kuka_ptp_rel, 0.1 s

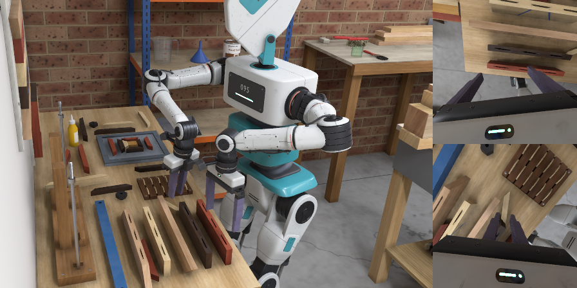R joints 88 8 -104 94 -95 86 164, 407 -23 85, 4 -17 -98, -98 -22 0, 29. L joints 108 56 -117 117 -87 75 -121, 400 250 138, 0 0 -100, 0 -100 0, 128. Torso joints 363. Base. Camera 1167 1235 957, -54 -73 -42, -82 57 6

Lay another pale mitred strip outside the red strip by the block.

R: PTP_REL {A1 -0.91, A2 -0.24, A3 -0.65, A4 -0.53, A5 -0.86, A6 -0.73, A7 0.00}
